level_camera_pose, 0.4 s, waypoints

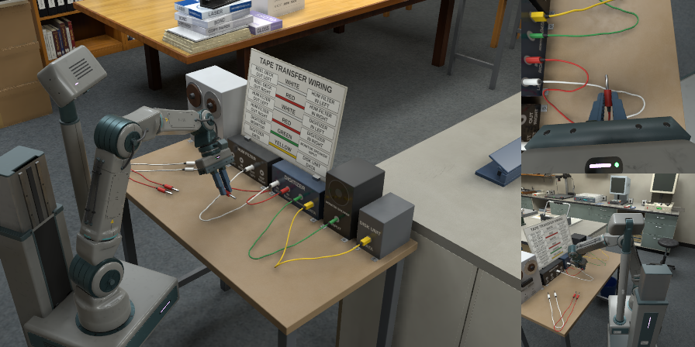R -118 1008 1532, 33 88 -36, -72 -1 -69, 13. Base. Camera 1086, 0 53 85, 100 1 0
R470752633533588464428499431013 B500500500

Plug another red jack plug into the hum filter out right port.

R474752641548587490480500402000
